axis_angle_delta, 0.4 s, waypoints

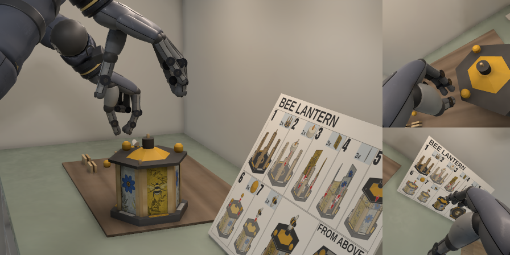R 553 -280 315, 0 0 -100, 100 0 0, 96, tips 15 -12 123, 21 106 124, 4 106 125, -13 107 122, -28 104 102. L 582 90 172, 0 0 -100, -96 -29 0, 7, tips 15 -33 125, 24 -55 125, 6 -56 124, -10 -40 64, -21 -40 58. Camera 387 -1223 470, 25 94 -22, 97 -26 -1

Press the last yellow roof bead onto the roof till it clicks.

right position: 0.1 0.1 0.0; rotation: -0.43 0.19 0.88 0.2
left position: -0.1 8.9 -2.8; rotation: -0.01 -0.01 1.00 12.5; gripper: 3.2; thumb: 0.0 1.0 0.0; index: 0.0 -1.6 0.0; middle: 0.0 -1.3 0.0; ring: 0.0 0.0 0.2; little: 0.0 0.1 0.2
